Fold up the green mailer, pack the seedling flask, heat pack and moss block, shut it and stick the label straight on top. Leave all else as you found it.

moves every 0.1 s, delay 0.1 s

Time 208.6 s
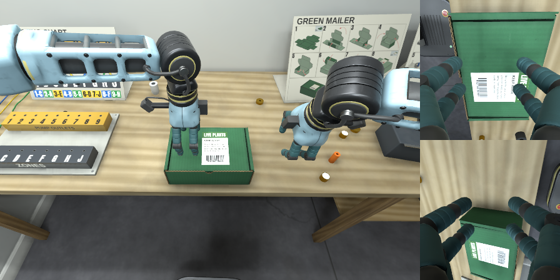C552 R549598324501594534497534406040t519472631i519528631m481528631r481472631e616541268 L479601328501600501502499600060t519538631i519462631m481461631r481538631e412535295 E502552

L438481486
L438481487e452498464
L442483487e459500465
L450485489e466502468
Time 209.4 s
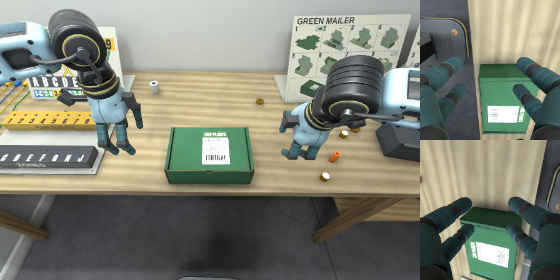C552 R549598324501594534497534406040t519472631i519528631m481528631r481472631e616541268 L452593323500600500502500600060t519538631i519462631m481462631r481538631e390536277 E502552

hold
hold
hold
hold
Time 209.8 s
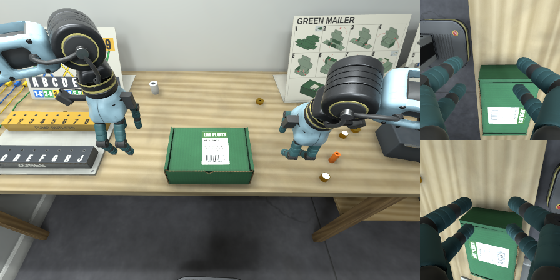C552 R549598324501594534497534406040t519472631i519528631m481528631r481472631e616541268 L451593323500600500502500600060t519538631i519462631m481462631r481538631e390535277 E502552

hold
hold
hold
hold
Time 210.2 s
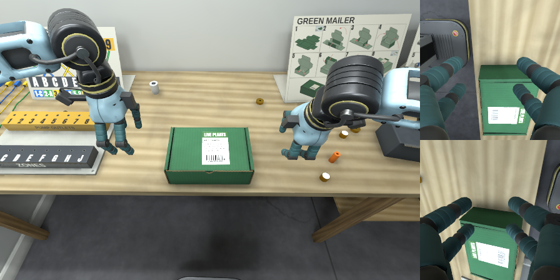C552 R549598324501594534497534406040t519472631i519528631m481528631r481472631e615541268 L451593323500600500502500600060t519538631i519462631m481462631r481538631e390535277 E502552

hold
hold
hold
hold
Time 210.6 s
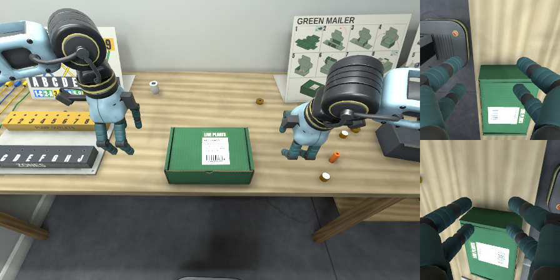C552 R549598324501594534497534406040t519472631i519528631m481528631r481472631e615541268 L451593323500600500502500600060t519538631i519462631m481462631r481538631e390535277 E502552

done
